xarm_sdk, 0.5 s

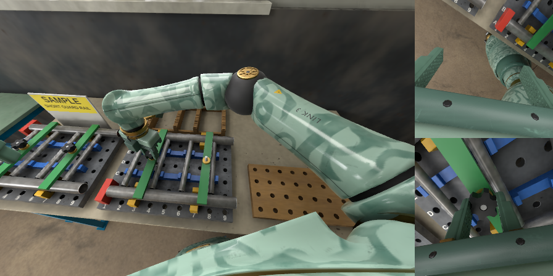R 455 107 105, 0 0 -100, -61 -79 0, 35. L 347 332 327, 0 -1 -100, 0 -100 1, 110. Base. Head -15 51. Camera 140 -20 525, 61 -16 -77, -26 -97 0
right.set_servo_cartesian([454.8, 106.5, 105.5, -179.9, 0.0, -37.4])
right.set_gripper_position(267)
left.set_servo_cartesian([347.3, 332.0, 326.7, 179.6, 0.2, 0.1])
left.set_gripper_position(850)
base.move(0.0, 0.0, 0.0)
head.move(-15.0, 50.6)

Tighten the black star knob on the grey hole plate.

right.set_servo_cartesian([455.5, 107.7, 106.0, -179.4, 0.3, -39.1])
right.set_gripper_position(418)
left.set_servo_cartesian([347.7, 332.3, 326.5, 179.6, 0.2, 0.1])
base.move(0.0, 0.1, 0.0)
